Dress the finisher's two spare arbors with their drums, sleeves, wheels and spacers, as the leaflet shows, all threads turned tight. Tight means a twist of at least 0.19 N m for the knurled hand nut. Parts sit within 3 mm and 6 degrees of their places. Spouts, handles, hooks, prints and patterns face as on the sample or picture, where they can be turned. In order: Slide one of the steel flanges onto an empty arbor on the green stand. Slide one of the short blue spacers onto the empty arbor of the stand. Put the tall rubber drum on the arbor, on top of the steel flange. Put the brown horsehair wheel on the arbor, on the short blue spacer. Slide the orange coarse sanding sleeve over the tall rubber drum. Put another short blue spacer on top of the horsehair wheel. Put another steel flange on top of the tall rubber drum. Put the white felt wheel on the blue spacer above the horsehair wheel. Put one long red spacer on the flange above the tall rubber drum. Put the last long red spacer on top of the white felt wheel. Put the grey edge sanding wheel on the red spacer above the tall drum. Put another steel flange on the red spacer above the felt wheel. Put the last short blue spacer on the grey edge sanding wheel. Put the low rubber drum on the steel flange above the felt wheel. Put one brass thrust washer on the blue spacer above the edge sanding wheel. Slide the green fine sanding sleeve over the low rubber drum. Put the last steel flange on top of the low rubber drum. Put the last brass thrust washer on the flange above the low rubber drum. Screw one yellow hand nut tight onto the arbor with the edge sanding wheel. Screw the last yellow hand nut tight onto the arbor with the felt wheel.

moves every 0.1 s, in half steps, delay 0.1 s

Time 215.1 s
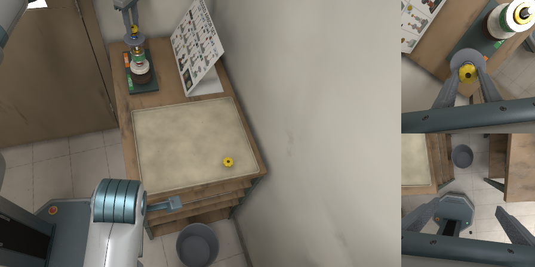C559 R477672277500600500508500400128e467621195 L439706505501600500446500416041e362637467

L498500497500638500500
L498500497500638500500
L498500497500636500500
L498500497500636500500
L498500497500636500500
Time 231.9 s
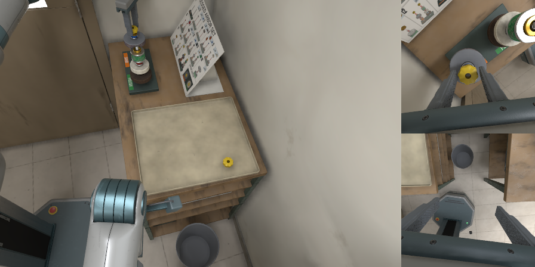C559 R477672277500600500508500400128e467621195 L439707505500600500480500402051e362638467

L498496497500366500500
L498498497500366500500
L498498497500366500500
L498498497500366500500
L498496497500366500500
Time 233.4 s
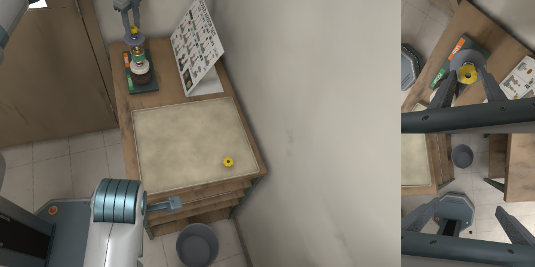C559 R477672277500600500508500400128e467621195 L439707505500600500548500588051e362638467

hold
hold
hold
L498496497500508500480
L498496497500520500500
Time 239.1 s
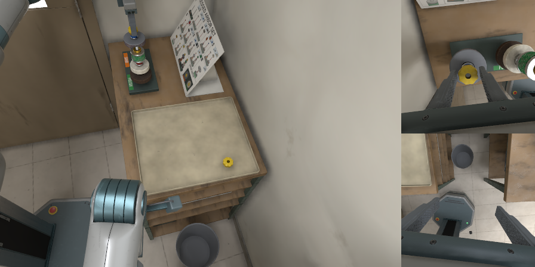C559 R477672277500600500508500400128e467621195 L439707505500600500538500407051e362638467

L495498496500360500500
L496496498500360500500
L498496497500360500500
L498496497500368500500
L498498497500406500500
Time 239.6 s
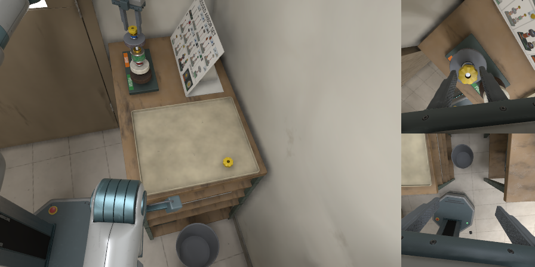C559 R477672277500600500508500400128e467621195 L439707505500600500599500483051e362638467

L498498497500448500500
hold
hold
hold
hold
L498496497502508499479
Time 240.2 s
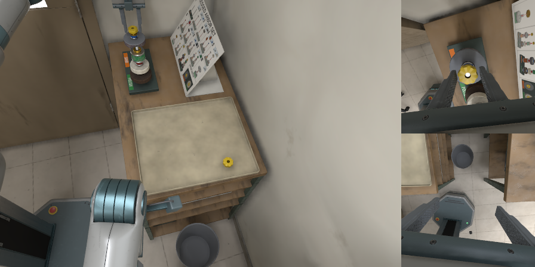C559 R477672278500600500508500400128e467621195 L439707505499600500599501515051e362639467

L498498497502520499500
L498496497500556497500
L498498497499594498500
L498498497500622500500
L498498497500632500500
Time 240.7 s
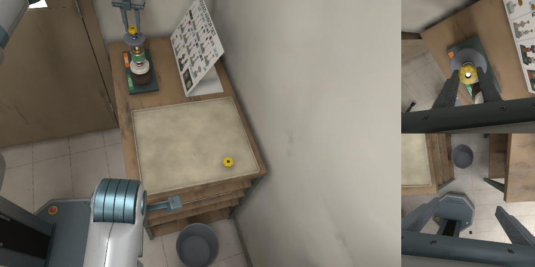C559 R477672278500600500508500400128e467621195 L439707505500600500599500489040e362638467

L498498497499636498500
L498498497499636498500
L498498497500638500500
L498498497500638500500
L498498497500638500500
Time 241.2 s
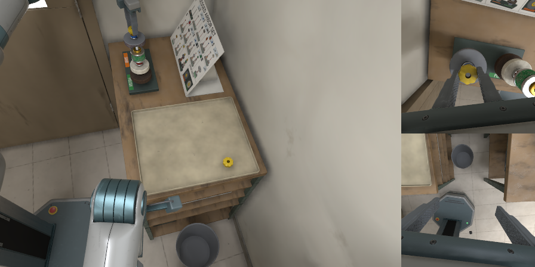C559 R477672277500600500508500400128e467621195 L439708505500600500547500412040e362638467

L498498497500636500500
L498498497498636501500
L498498497498636501500
L498498497498638501500
L498498497498638501500
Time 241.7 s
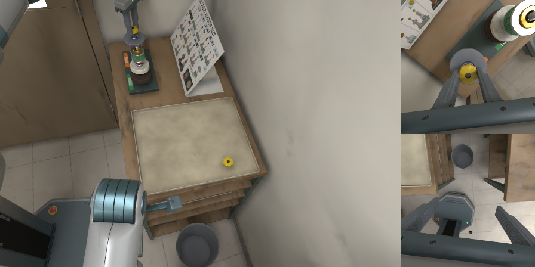C559 R477672277500600500508500400128e467621195 L439708505500600500452500412040e362638467

L498498497498638501500
L498496497498632501500
L498496497500608500500
L498496497500580500500
L498496497500558500500
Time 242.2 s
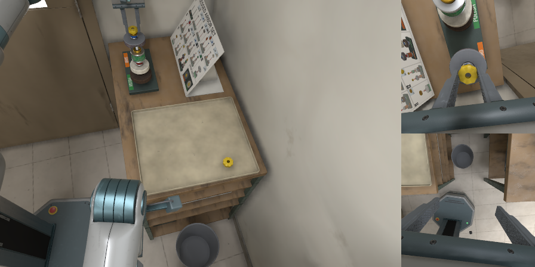C559 R477672278500600500508500400128e467621195 L439708505500600500401500488040e362639467

L498496497500550500500
L498496497500548500500
L498496497500544500500
L498496497500532500500
hold
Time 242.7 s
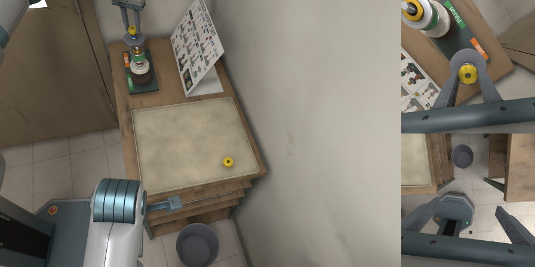C559 R477672278500600500508500400128e467621195 L439708505500600499403500526040e362639467

hold
hold
hold
L498496497500502500512
hold
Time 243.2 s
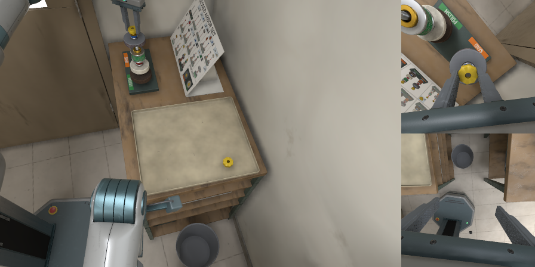C559 R477672278500600500508500400128e467621195 L439708505500600499406500533040e362639467

hold
hold
L496494498
L498472497
L503448490
L525428462500496500500
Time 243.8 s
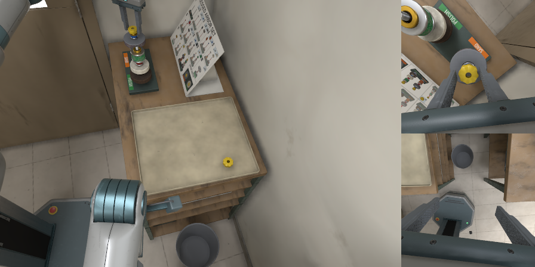C559 R477672277500600500508500400128e467621195 L439707505500600499406500534052e362639467

L548424430498492501500e552548497
L573442400497486502500
L589462381497480502500e592564487
L598486370494476502500e593548485
L600498366494474502500e593532482
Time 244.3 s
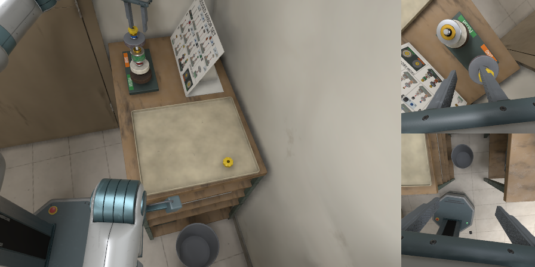C559 R477672277500600500508500400128e467622195 L450694491499600498404500527052e372647466

L599508364493474500500e592522480
L599514364493474500500e594520476
L597520365492474499500e592522473
L598524367490474500500e595522468
L598528367492474499500e596528462
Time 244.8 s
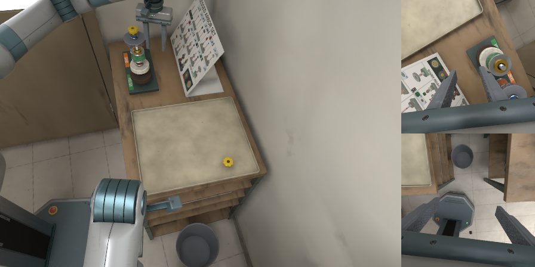C559 R477672277500600500508500400128e467621195 L471696463499600493400500509052e390652462

L600530368492474499500e600534454
L600532368492472499500e603536448
L598534370492472499500e601540442
L597536368492474499500
L596538371493474497500
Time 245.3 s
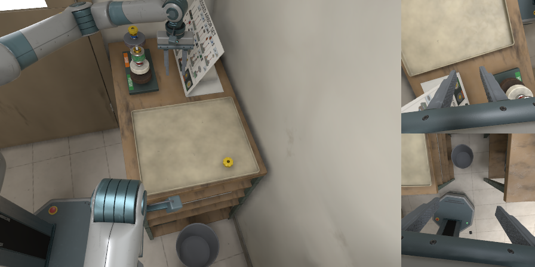C559 R478672277500600500508500400128e467621195 L493703436501599487401499489052e410659453

L596540371493474497500
L596542371493474497500
L596544371493474497500
L598546372494474495500
L598548372494474495500
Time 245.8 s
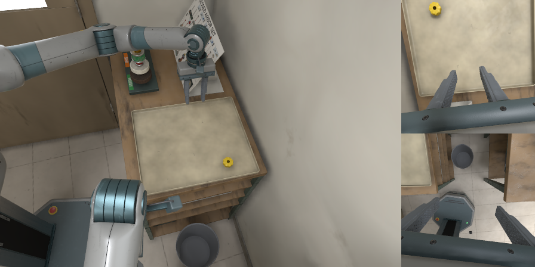C559 R478672277500600500508500400128e467621195 L513713409504598483404499470052e429667438

L596550373494474495500
L596552373494472495500
L596556376494474495500
L593560380496478495500
L588564387496482495500
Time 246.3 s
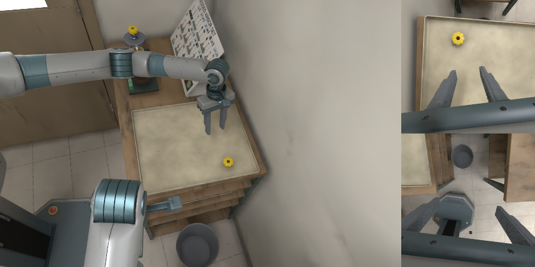C559 R478672277500600500508500400128e467621195 L534724383510597479412499453052e445673417

L571562407498488497500
L551558431
L529538462500496497500
hold
L500504497
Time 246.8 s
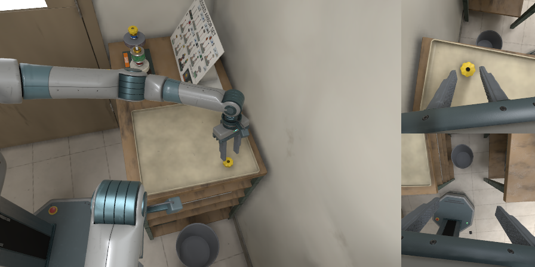C559 R478672277500600500508500400128e467621195 L549737365513597478416499445052e456674396

hold
hold
hold
hold
hold
L497498502
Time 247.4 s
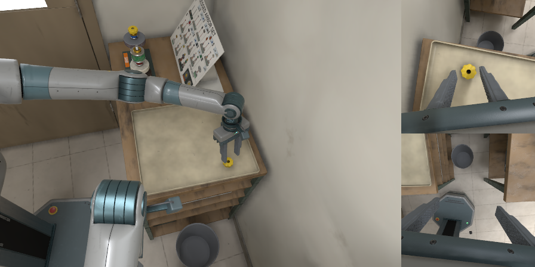C559 R478672277500600500508500400128e467621195 L549737364514597479417500445052e456674395

hold
hold
hold
L497518500
L497540500499498498500
L497560500
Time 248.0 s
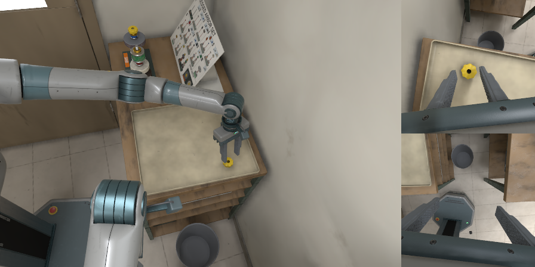C559 R477672277500600500508500400128e467621195 L549739365514597479417500445052e456675395

L497564500
L496554498
L497538500502500499500
L496520501
L497508500
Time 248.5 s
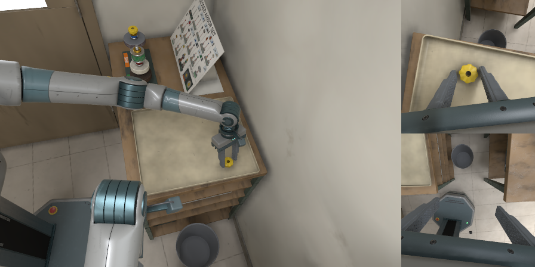C559 R478672277500600500508500400128e467621195 L549750365514597479417500444052e455679392

hold
hold
hold
L497496500500500500480
hold
hold
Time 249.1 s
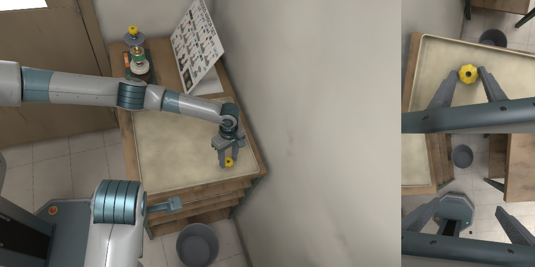C559 R478672277500600500508500400128e467621195 L549751365515597479417500444050e455679391

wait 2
L494498499500500500491
L496494501
L496474501
L495448504
L483416517500492500500
L464394536498484501500
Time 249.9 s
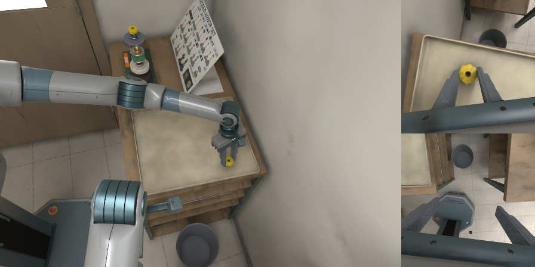C559 R478672277500600500508500400128e467621195 L549748365515597479417500444040e455679393

L443388558498468501500
L428394577498456501500
L417406590498448501500
L412416596498444501500
L408426599498444501500
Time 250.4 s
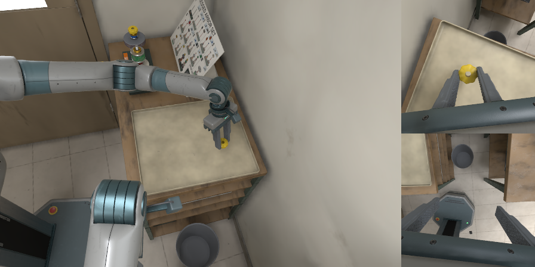C559 R477672277500600500508500400128e467621195 L539727377520597483432501427040e445678413

L405430601498442501500
L404436602500442503500
L403438605500442503500e424484582
L402442606500442503500
L400446607498442501500
